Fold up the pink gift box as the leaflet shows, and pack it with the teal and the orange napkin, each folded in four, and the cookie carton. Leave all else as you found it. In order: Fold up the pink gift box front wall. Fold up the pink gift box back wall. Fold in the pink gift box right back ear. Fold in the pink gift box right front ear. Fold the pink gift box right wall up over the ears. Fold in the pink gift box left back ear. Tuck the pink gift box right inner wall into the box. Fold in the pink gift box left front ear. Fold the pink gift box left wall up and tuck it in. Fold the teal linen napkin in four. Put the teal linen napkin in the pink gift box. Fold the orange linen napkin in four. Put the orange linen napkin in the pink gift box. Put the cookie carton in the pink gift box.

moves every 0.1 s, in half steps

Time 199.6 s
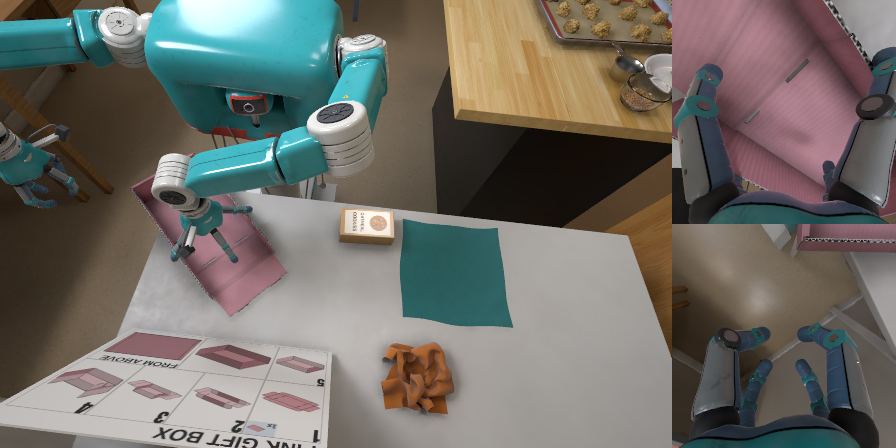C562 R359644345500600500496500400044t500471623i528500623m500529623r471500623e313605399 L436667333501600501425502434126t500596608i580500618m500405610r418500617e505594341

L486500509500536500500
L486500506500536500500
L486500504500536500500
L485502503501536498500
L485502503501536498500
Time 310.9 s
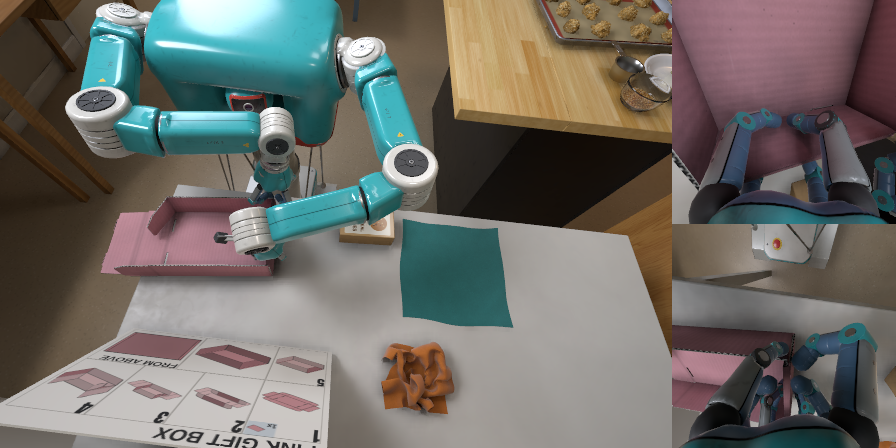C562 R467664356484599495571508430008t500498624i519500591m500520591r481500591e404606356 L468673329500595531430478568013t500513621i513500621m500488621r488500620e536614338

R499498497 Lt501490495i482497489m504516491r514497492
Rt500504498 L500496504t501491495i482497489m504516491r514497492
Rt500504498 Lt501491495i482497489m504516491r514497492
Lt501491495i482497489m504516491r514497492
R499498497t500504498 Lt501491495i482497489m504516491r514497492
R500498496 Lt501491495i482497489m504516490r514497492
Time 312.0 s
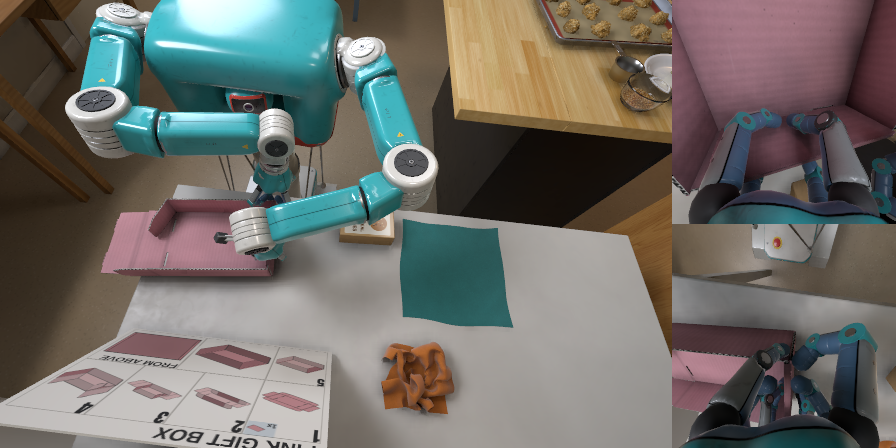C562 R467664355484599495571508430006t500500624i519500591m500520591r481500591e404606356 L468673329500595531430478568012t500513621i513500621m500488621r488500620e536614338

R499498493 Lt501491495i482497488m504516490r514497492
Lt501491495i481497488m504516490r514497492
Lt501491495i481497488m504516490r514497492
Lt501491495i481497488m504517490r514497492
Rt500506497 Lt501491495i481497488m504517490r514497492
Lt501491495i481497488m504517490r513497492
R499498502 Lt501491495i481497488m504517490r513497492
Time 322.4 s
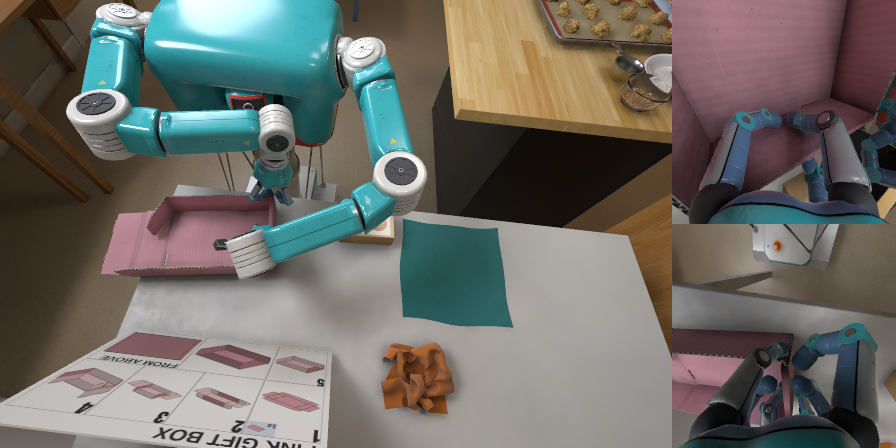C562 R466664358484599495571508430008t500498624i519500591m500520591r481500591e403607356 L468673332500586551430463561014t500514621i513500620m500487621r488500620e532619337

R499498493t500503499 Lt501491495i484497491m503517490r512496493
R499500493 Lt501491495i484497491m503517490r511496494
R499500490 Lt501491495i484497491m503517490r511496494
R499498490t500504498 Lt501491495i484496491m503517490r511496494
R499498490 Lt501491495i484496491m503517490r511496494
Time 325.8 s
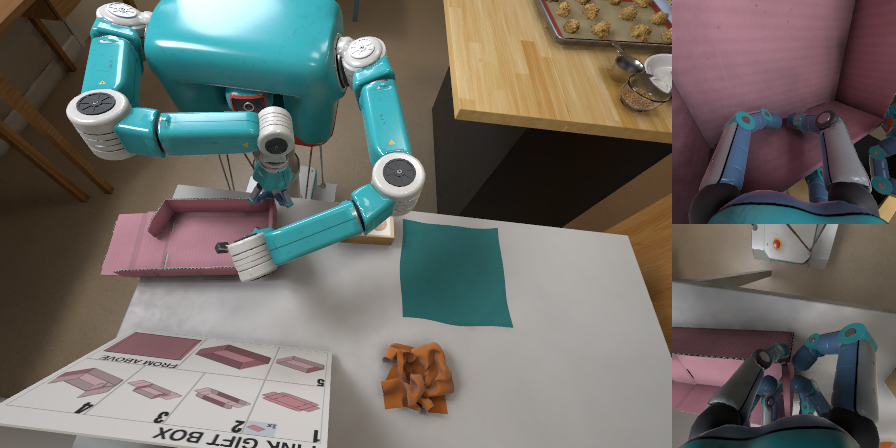C562 R466664357485599495571507430006t500500623i519500591m500520591r481500591e403608356 L468675331500586551430464561013t500514621i512500620m500487620r488500620e532621337

L500520504m500506498r505500498
L500524504t500497499
R499498497 L501526503i496500499
L503528504
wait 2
R500496500t500502499 L503524504
R500496504 L501520503
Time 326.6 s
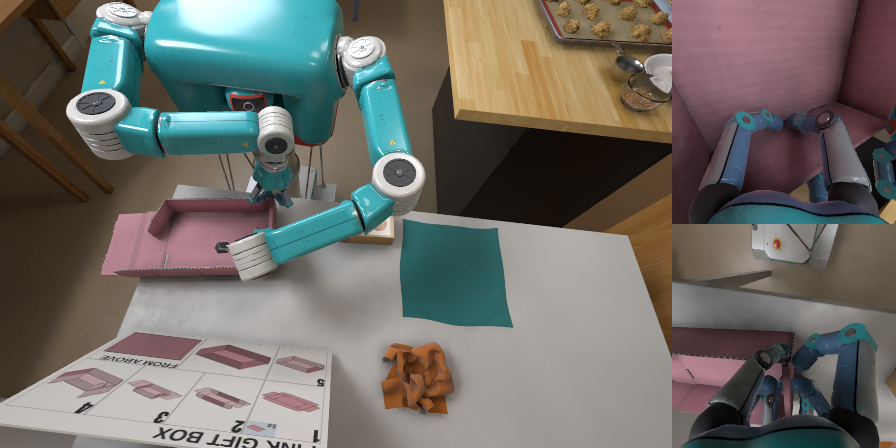C562 R466664357485599495571507430006t500501623i519500591m500520591r481500591e403608356 L468676331499587550430464562013t500513621i511500618m500487620r487500620e532621337

R501496507 L501518503
R500496509t500501499 L501514503
R500496509t500499500 L501512503
R500494509t500498501 L501508503
R497488510 L501506503
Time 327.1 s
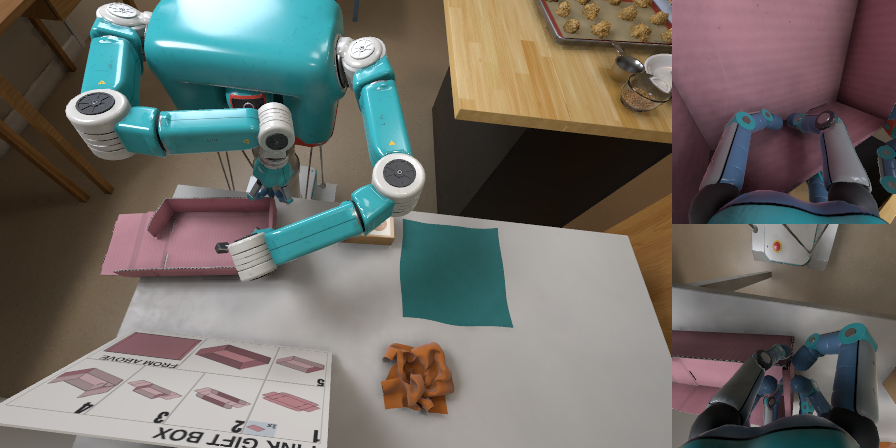C562 R466664359485599495571507430005t500501622i519500591m500520591r481500591e403607356 L468676331500586550430464561014t500514621i511500619m500487620r487500620e532620337

R494480511 L499504502
R493474510
R494474508 L501504503
R496484507
hold
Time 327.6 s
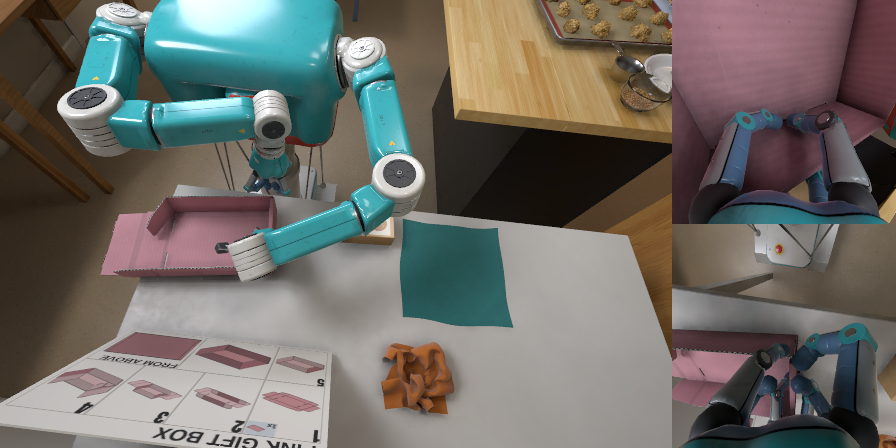C562 R465659361485599495571507430006t500500623i519500591m500520591r481500591e402605356 L468675331500586551430464561014t500514621i512500619m500487620r487500620e532620337

hold
R500496500
R496496500 Lt500498499i496500499m500505498r504500498
R472488501503492495500 L501500503t500499500i499500500m500502500r501500500
R449482502504482488500 L501496503500500500500t500501500i501500500m500499500r499500500
R436478502505478487500 L501494503t500502500i502500500m500498500r498500500
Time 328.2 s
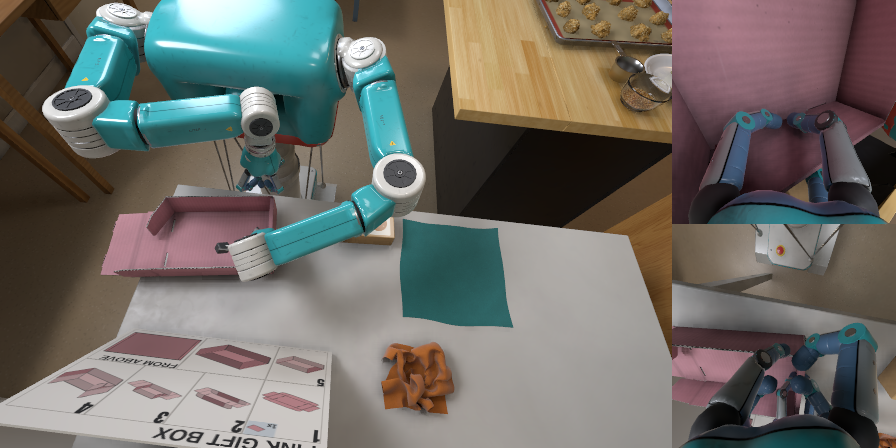C562 R461657361488599496574506433006t500500623i519500591m500520591r481500591e394605355 L468675331500586551430464561014t500514622i512500620m500486621r487500621e532620337

R436478502507476488500 Lt500504500i503500500m500497500r497500500
R436478500507476488500 L500494500t500504500i504500500m500496500r496500500
R438482496507478488500 L499492502t500506501i506500501m500495501r494500501
R440486493504482493500 L500484504494500499500t500513501i518500503m500485502r486500502
R443490488503484499500 L501476507487500500500t500515501i518500503m500484502r484500502
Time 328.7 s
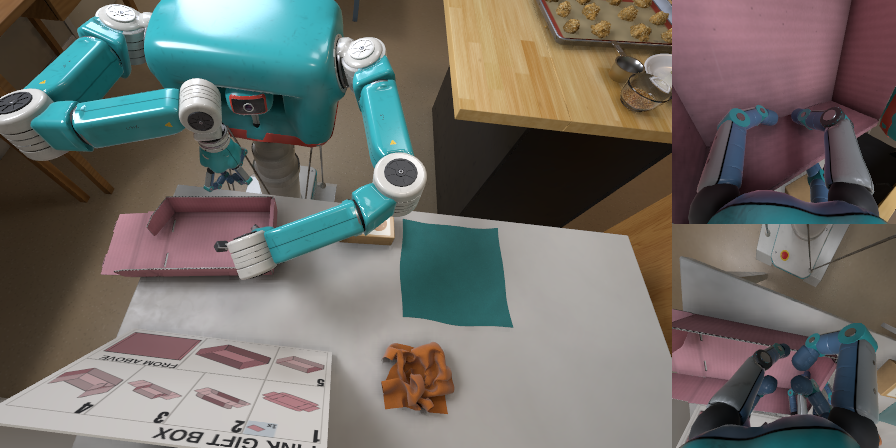C562 R444653361500600500587500450006t500500623i519500591m500520591r481500591e371607355 L468674331500586550430464561026t500520622i518500620m500481621r481500621e533619337

R445492484502486501500 L502472508484500500500i514500502
R447492481500486500500 L501472507484500500500t500503501i503500501m500496501r495500501
R445494480500486500500 L499468506482500499500t500506500i507500500m500492500r492500500
R445494480500486500500 L501462507480502499500r493500500
R445494480500486500500 L501458507479500500500
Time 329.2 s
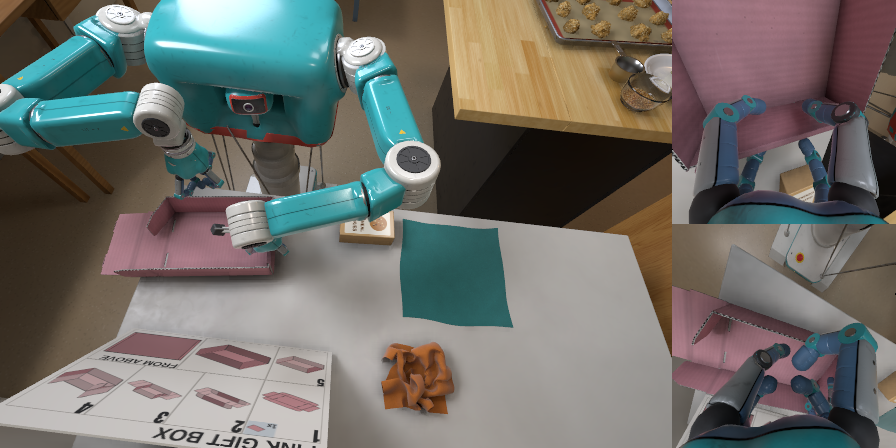C562 R427651355501600500593500464006t500500623i519500591m500520591r481500591e356608359 L468666333501594534430476567059t500536623i536500623m500464623r464500623e537612338

R448494479499486502500 L500458504479500500500i503500500
R448494479499486502500 L500458504479500500500t500501500m500499500
R448494479500486500500 L499462506479502500500t500505500i504500500m500496500r496500500
R449494477500486500500 L492474507483514502500t500513500i513500500m500488500r487500500
R452496474500488500500e464498521 L487488507487526502500t500518500i518500500m500482500r482500500
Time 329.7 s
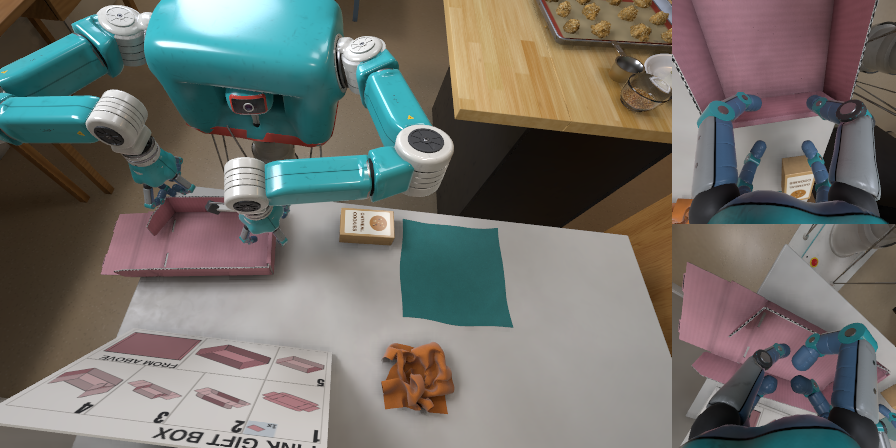C562 R413650349500600500597500476006t500500623i519500591m500520591r481500591e344609364 L467656333500599516433488573072t500543623i542500623m500458623r458500623e539604339

R457498470500490500500e469496520 L484494505492532502500
R462498466499490502500 L484496505492532502500
R468500462497490501500 L484494505492532502500
R472502460500490500500 L483496507492532502500i501500500m500499500r499500500
R473502458500492500500 L483496507492532502500
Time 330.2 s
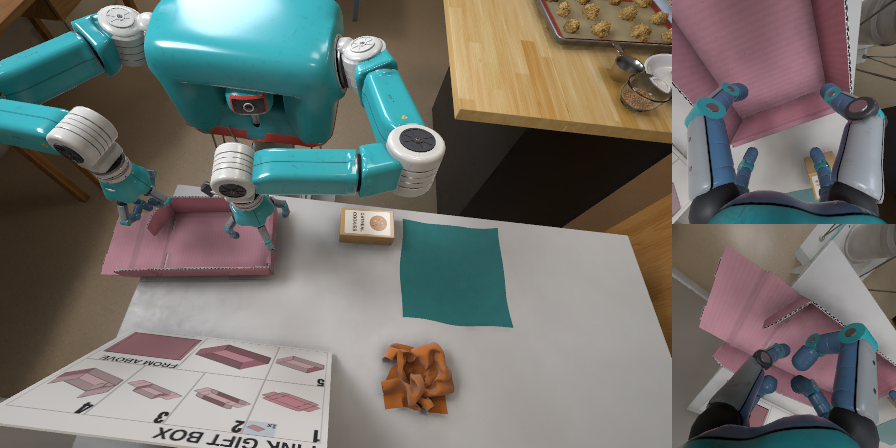C562 R403651339500600500599500486006t500500623i519500591m500520591r481500591e339609368 L463656334502600508457494590100t500557623i556500623m500443623r444500623e534603339

R473502458500492500500 L484496505491532504500
R472502460498490499500 L484494505489532503500
R472500460497490501500 L484494505492532502500
R472500460499492502500 L484498505494534503500e491494500
R473502458500492500500 L485502503494536506500
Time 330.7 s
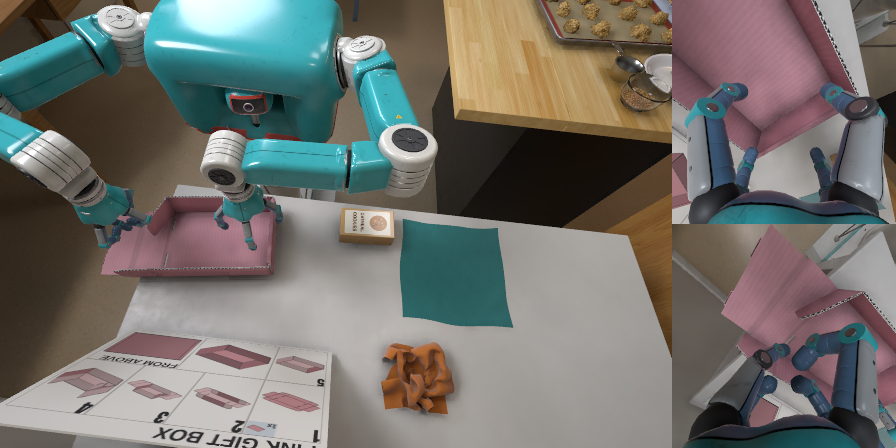C562 R395652327500600500600500494006t500500623i519500591m500520591r481500591e338610368 L458655335499600500487500599100t500557623i557500623m500443623r443500623e531602338

R474502459500490500500 L485502503496536507500
R477504463500490500500 L485502503498536508500
R485504465 L486502501498536508500
R489504469 L486502501496536507500
R495504472497500501500 L486500501495536509500
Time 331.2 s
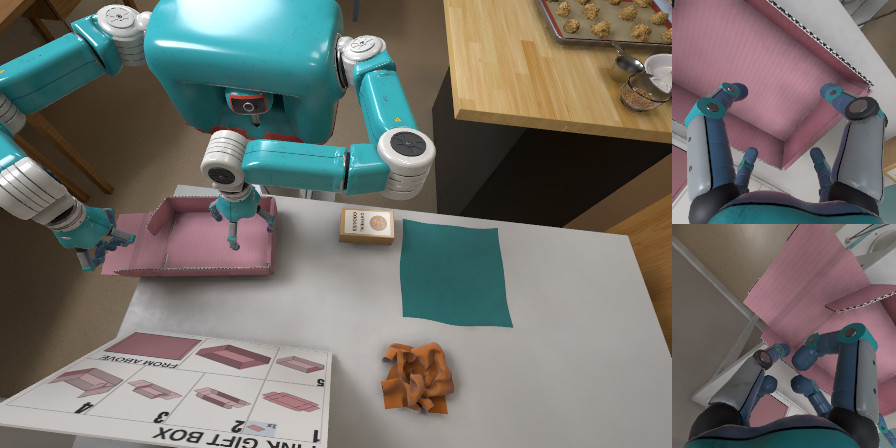C562 R390653317500600501600500500006t500500623i519500591m500520591r481500591e340612367 L454656335492600498521504598100t500557623i557500623m500443623r443500623e531605338

R496506473 L486500501495536509500
R499506472 L486502501496536507500
R499506472 L484502500496536507500
R498506474 L484502500496536507500
R497504476 L485502503496536507500
